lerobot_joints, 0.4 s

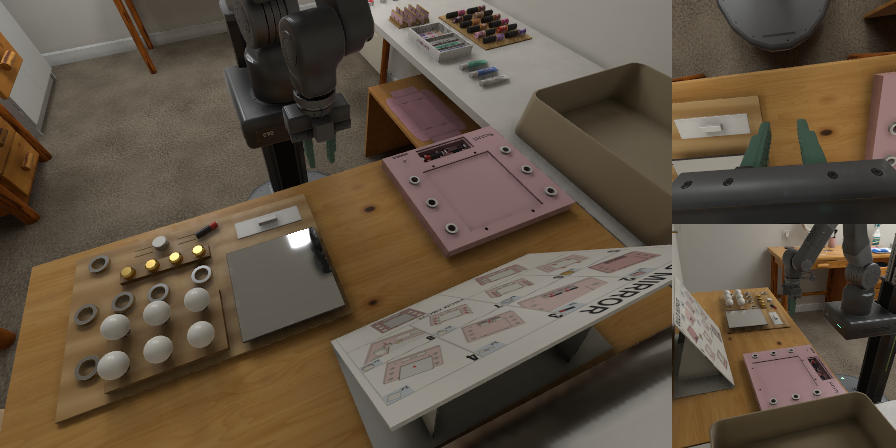R joints -11 29 117 1 35 11, 392 -1 115, 0 1 -100, 2 100 1, 30. Torso joints 464. Base. Camera 858 -136 553, -56 19 -81, 36 93 -3
{"j1.pos": -10.9, "j2.pos": 28.9, "j3.pos": 116.6, "j4.pos": 0.9, "j5.pos": 34.5, "j6.pos": 11.3, "grip.pos": 27, "t1.pos": 464.0, "forward.pos": 0.0, "left.pos": 0.0, "turn_left.pos": 0.0}

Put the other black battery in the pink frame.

{"j1.pos": 6.0, "j2.pos": 30.5, "j3.pos": 114.0, "j4.pos": 0.1, "j5.pos": 35.7, "j6.pos": 29.0, "grip.pos": 27, "t1.pos": 464.0, "forward.pos": 0.1, "left.pos": -0.2, "turn_left.pos": 0.0}
